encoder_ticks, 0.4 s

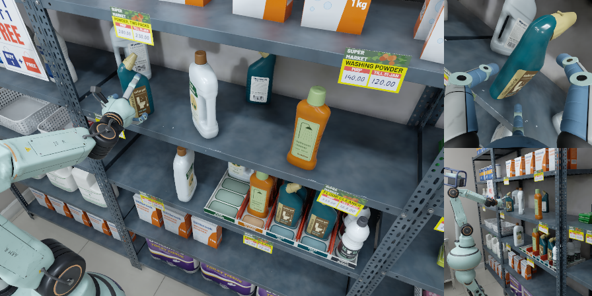R joints 6 -22 134 -59 -31 139, 471 64 489, 92 35 -15, 36 -93 3, 116, tips 0 -45 147, 67 39 146, -66 38 147. Torso joints 313. Base. Camera -179 -553 1071, 66 30 -69, 41 -91 0
2117,1798,3575,1374,1691,3634,116,0,-45,147,67,39,146,-66,38,147,313,0,0,2048

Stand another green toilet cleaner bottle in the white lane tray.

2303,1918,3475,1102,1369,3768,116,0,-45,147,67,39,146,-66,38,147,313,0,0,2048
